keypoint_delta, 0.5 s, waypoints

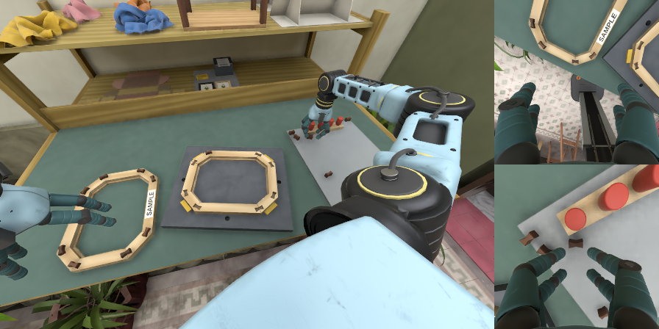R 282 506 572, 0 100 0, 98 0 -22, 30, tips 18 -23 131, 19 23 131, -19 23 131, -19 -23 131. L -322 322 91, 0 100 0, 78 0 62, 112, tips 19 66 131, 19 -66 131, -19 -66 131, -19 66 131. Base. Head -39 52. Camera 1428, 0 79 62, 100 0 0

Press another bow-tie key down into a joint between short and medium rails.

R499526500496500504504500502i500501500m500500500r500500500 L500500500 B500500500
